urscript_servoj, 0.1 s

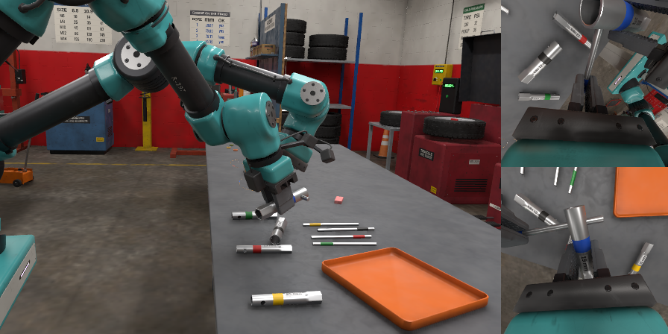R joints -20 38 108 -49 23 39, 679 -66 979, 39 14 -91, 34 -94 0, 23. L joints -19 60 53 1 96 -46, 696 33 995, -46 -17 -87, -82 -30 49, 7. Camera 414 -835 1233, 25 94 -22, 97 -24 4
servoj([-0.3409, 0.6576, 1.8821, -0.8524, 0.4100, 0.6801]) # right
rq_move(192) # right
servoj([-0.3320, 1.0456, 0.9263, 0.0127, 1.6682, -0.8019]) # left
rq_move(236) # left

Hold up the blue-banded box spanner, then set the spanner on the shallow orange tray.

servoj([-0.3413, 0.6566, 1.8829, -0.8538, 0.4079, 0.6815]) # right
rq_move(254) # right
servoj([-0.3537, 1.0975, 0.8321, 0.0226, 1.7110, -0.7810]) # left
rq_move(255) # left
